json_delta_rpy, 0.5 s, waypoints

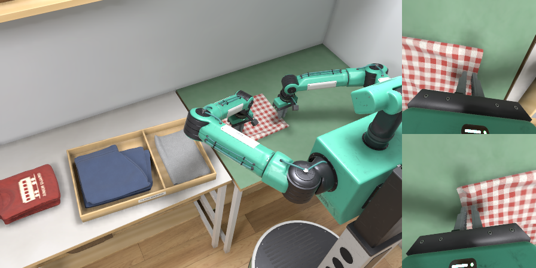R 588 -118 824, 0 0 -100, 1 100 0, 12. L 593 130 822, 0 0 -100, 1 100 0, 12. Base. Camera -338 843 2166, 57 -31 -76, -45 -89 3

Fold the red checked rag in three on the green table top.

{"right": {"position": {"x": -12.1, "y": -6.1, "z": -24.0}}, "left": {"position": {"x": -15.7, "y": 2.4, "z": -23.1}}, "base": {"forward": 0.1, "left": 0.0, "turn_left": 0.0}}
